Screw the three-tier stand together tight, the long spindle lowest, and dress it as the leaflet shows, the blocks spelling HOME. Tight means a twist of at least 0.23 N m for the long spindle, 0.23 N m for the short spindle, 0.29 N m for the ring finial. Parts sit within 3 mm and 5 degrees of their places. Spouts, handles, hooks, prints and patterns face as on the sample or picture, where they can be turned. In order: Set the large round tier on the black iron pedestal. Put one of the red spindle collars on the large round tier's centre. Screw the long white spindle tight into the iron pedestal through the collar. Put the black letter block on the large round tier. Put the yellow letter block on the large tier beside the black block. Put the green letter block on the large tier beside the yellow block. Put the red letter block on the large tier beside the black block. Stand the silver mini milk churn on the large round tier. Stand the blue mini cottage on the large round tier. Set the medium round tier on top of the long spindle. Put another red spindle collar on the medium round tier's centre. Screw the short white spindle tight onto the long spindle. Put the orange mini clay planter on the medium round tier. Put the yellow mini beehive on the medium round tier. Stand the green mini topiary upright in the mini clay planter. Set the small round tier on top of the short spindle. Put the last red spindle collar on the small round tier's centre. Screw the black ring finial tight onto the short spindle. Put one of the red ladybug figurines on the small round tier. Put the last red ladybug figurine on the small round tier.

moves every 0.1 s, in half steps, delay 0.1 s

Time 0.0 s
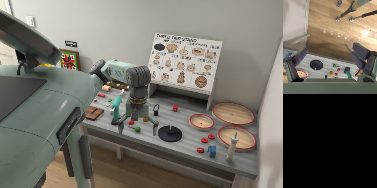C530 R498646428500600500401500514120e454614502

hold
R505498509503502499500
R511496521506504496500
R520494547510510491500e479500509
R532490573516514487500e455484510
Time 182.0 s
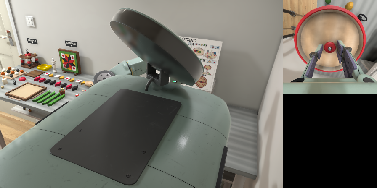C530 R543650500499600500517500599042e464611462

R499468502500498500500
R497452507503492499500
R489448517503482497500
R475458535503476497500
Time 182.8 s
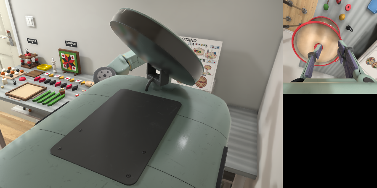C530 R534638514503600503492497600050e465605459

R437522596505466493500
R438526594507466494500
R439532590507466494500
R441536591505468493500
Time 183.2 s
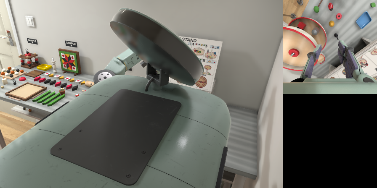C530 R521642533506600507469495595050e464609461

R441540591503468493500
R450540577504470495500
R459540561504474495500
R476532540503482497500
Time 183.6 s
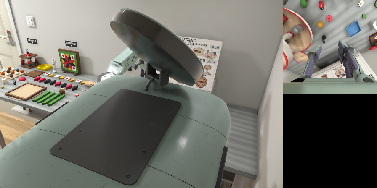C530 R510650550509599510448496586050e466615466

R487524523503488497500
R496512509503494499500
hold
R500500500
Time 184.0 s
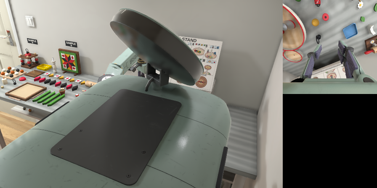C530 R507654554510599512442496581050e466617467

hold
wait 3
B500502500
B501504500
B501507500
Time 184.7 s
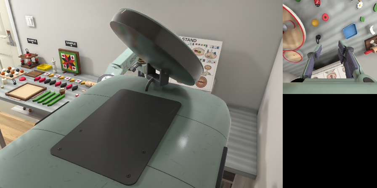C530 R507654554510599512442495581050e465617467

B502509500
B502511500
B503513500
B503515500
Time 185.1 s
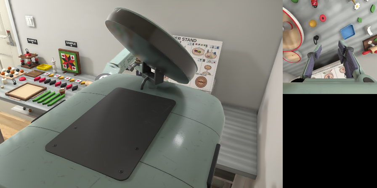C530 R504654557510599512442495581050e463617469

B503517500
B503519500
B504522500
B504524500
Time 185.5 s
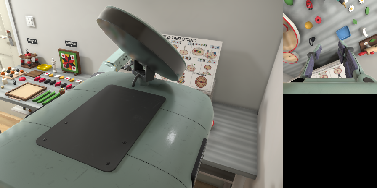C530 R498654561510599512442495581050e457617473

B505526500
B505527500
B506529500
B506531500
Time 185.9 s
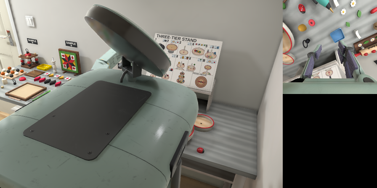C530 R489654567510599512442495581050e448617479

B506533500
B506535500
B506537500
B507537500
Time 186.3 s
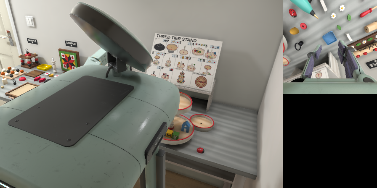C530 R477654575510599512442495581050e437617487

B507538500
B508540500
B508542500
B508544500
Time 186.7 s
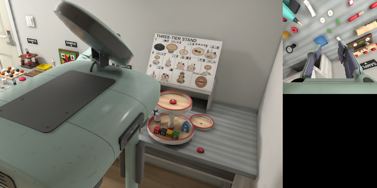C530 R464654585510599512442496581050e424617496

B508544499
B508545500
B508546500
B508546500
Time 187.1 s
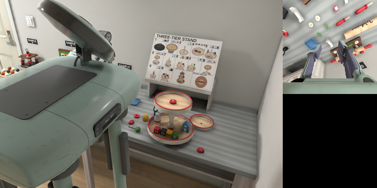C530 R449654596510599512442495581050e409617507

B509547500
B509548500
B509549500
B509549500
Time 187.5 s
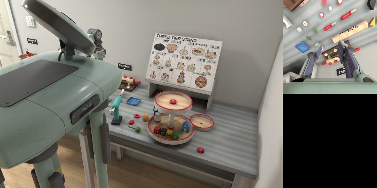C530 R433655607510599512442496581050e393617518

B509549500
B509548500
B509548500
B509549500
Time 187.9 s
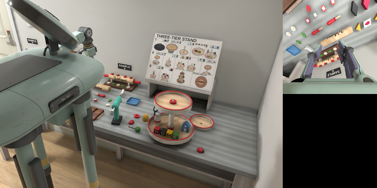C530 R416654619510599512442496581050e376617530

B509549500
B509549500
B509548500
B509548499
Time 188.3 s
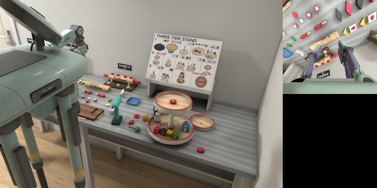C530 R399654631510599512442495581050e360617542

B509547499
B509547500
B508546500
B508545500
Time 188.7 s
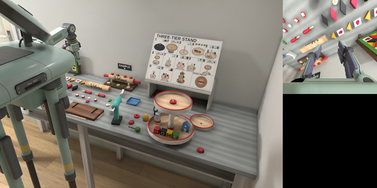C530 R383654642510599512442496582050e343617554

B508544500
B508544500
B508542500
B507540500
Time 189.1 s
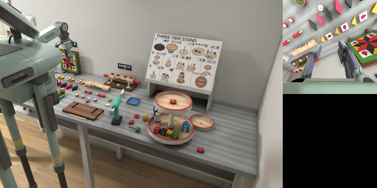C530 R368655653510599512442496582050e328617564

B507540500
B507538500
B507537500
B507536500
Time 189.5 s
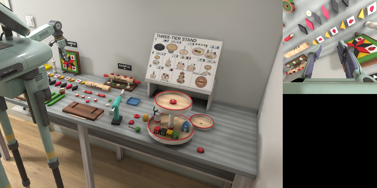C530 R355654662510599512442496582050e315617574

B506534500
B506532500
B505530500
B505528500
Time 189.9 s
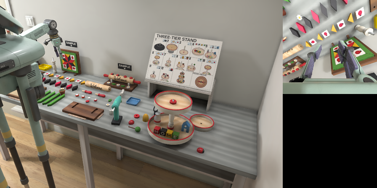C530 R344654670510599512442496582050e303617582

B505526500
B505525500
B504522500
B504520500
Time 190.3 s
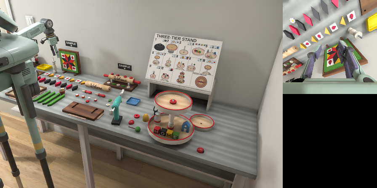C530 R335655677510599512442496582050e294617589

B503518500
B503517500
B503514500
B502512500
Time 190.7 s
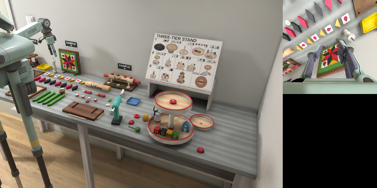C530 R329655681510599512442496582050e287617593

B502510500
B501508500
B501505500
hold
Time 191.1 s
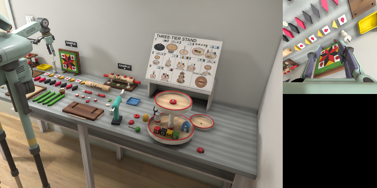C530 R325655683510599512442496582050e284617596

hold
hold
hold
R491502512501496498500
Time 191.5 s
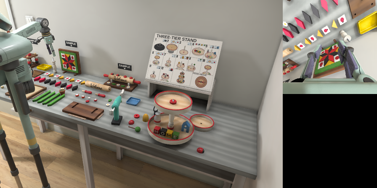C530 R325654683510599512442496582050e283617596

R481506527501490498500
R466514549500482496500
R454522563500474494500
R454530563501472492500
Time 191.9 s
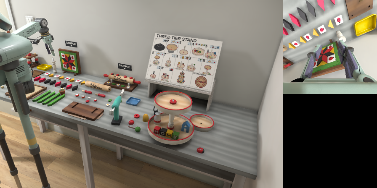C530 R320656690511599513435497576050e286619598

R459532555503476493500
R472526538501482496500
R482520523501488498500
R494510510
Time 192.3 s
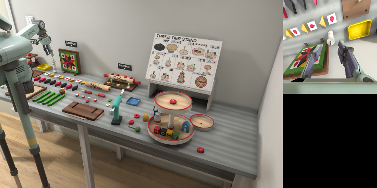C530 R313662700513598515424500565050e291623604

R497504503
hold
hold
hold
R501508503497498501500
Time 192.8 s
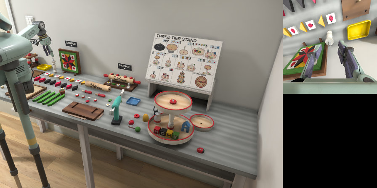C530 R313663701513598516423500564050e292624604

R505520504494498504500
R508536507490496509500
R512546509487496512500
R510552508485496511500
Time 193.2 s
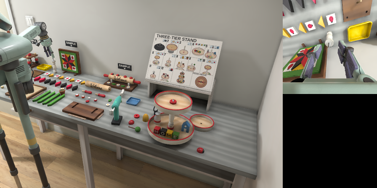C530 R313667702510599512422500563050e295625607

R508556507485496511500
R503554503489496511500
R504554501493496508500
R499542502496498505500
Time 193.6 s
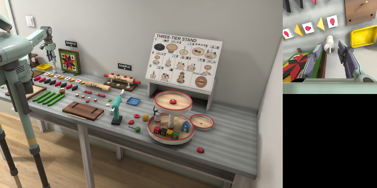C530 R315678703502600502421500561050e306630613

R501526503
R502512501
R500504500
R498500499
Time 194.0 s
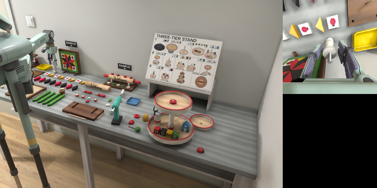C530 R315684703500600500420500560050e307633614

R500500500500500500475
hold
hold
hold
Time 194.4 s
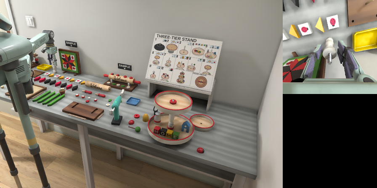C530 R315684703500600501420500560044e307633613

hold
hold
hold
R500500500500500500493
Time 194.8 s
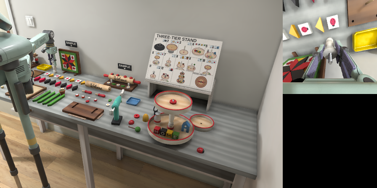C530 R315684703500600501420500560030e307633613

R500500500500500500504
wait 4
R500488496
R497472490
R500454483500502500500
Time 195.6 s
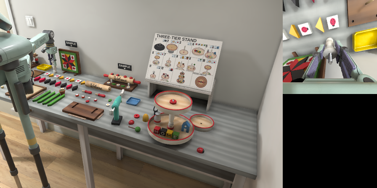C530 R315684703500600500420500560030e307633613

R505444476501506498500
R526448467500510500500
R545454457498514499500
R567464449498518499500
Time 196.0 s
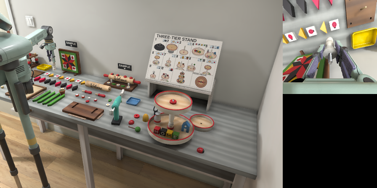C530 R317674698500600501422499563030e301627610

R578470444499518497500
R582472440500518500500
R582472438498518499500
R582472438498520499500
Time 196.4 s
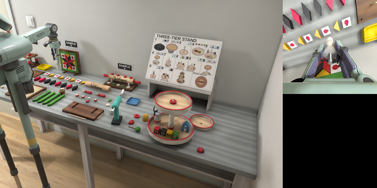C530 R331667687500600501431499572030e295621605

R579476441499518497500
R572480449499516497500
R559484459498512499500
R541490471498510499500
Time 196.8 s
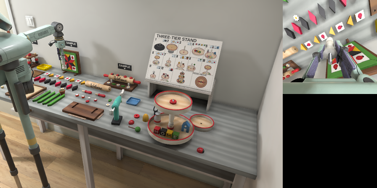C530 R345662676500600501439499580030e294617603

R526496482e503504503
R513498490500504500500
R505500498500502500500
R500500500
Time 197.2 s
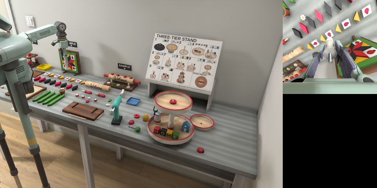C530 R353661670500600501444500583030e295617603

hold
hold
B499498500
B498494500
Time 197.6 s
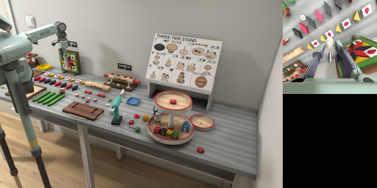C530 R353661670500600501445500583030e295617603

B496489500
B494485500
B492481500
B491477500
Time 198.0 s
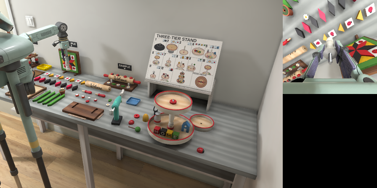C530 R357661667500600501445500583030e297617600

B489473500
B488470500
B486466500
B485463500
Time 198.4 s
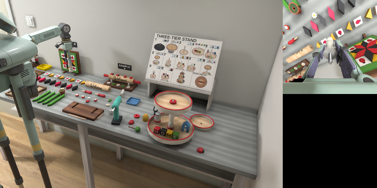C530 R365661658500600501445500583030e305617592

B484460500
B483459500
B483457500
B482456500
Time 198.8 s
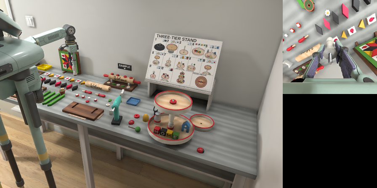C530 R377661645500600501445500583030e317617579

B482454501
B481453500
B481453500
B481453500
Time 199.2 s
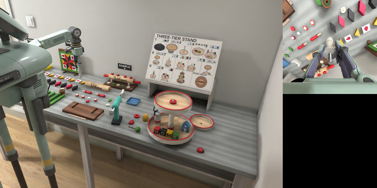C530 R391661630500600501445500583030e331617565

B482454501
B482455500
B483457500
B483459500
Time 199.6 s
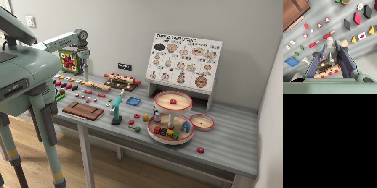C530 R405661615500600501445500583030e345617550

B484461500
B485464500
B487468500
B488470500
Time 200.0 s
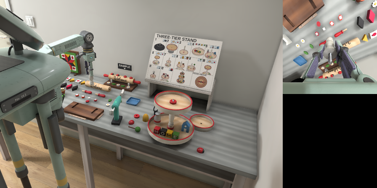C530 R416661603500600501445500583030e356617537

B490474500
B491477500
B493481500
B495486500
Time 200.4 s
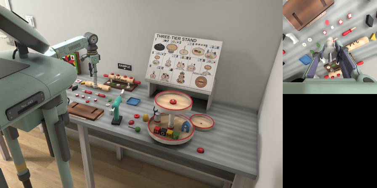C530 R424661595500600501445500583030e365617528

B496491500
B498495500
hold
hold
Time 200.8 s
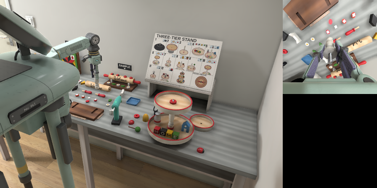C530 R427661592500600501445500583030e368617525

hold
hold
hold
hold
hold
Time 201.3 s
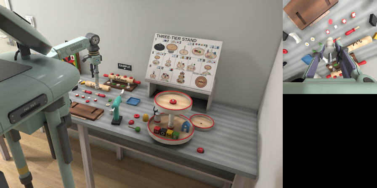C530 R427661592500600501445500583030e368617525

R513492494500502500500
R529484486500506500500
R557470475500512500500
R576460465500518500500
R591452458500520500500
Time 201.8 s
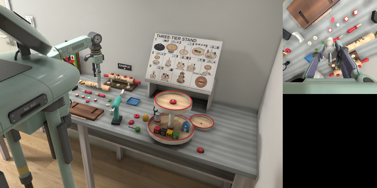C530 R432658590501600501448500585030e370615526

R593452459500520500500
R598450457500522500500
R597454456500522500500
R598456452500522500500
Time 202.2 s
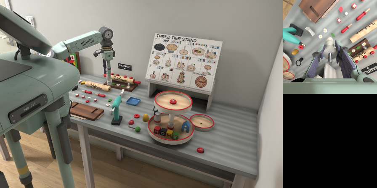C530 R451648581500600501461499592030e381609528

R596458452500520500500
R595460449500520500500e568486507
R596462447500522500500
R597466444501522498500
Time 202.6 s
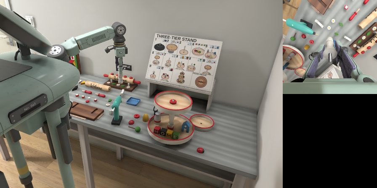C530 R471639571500600501476499597030e395605529

R595468443501520498500
R596472441498520499500
R595474438498522499500
R592478435500522500500
